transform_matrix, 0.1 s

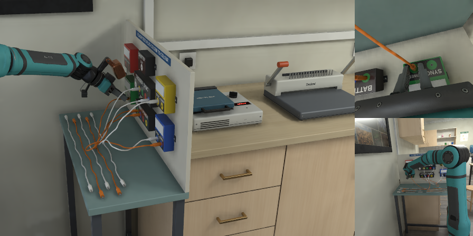R 783 32 123, 67 -39 -64, 50 87 0, 21. Base. Camera -421 -1255 797, 71 58 -40, 65 -76 3
matrix: -0.555 0.500 0.665 0.783 0.317 0.866 -0.386 0.032 -0.769 -0.003 -0.639 0.123; gripper: 0.021
base: 0.000 0.000 0.000

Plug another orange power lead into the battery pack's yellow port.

matrix: -0.556 0.499 0.664 0.782 0.318 0.866 -0.385 0.032 -0.768 -0.003 -0.641 0.125
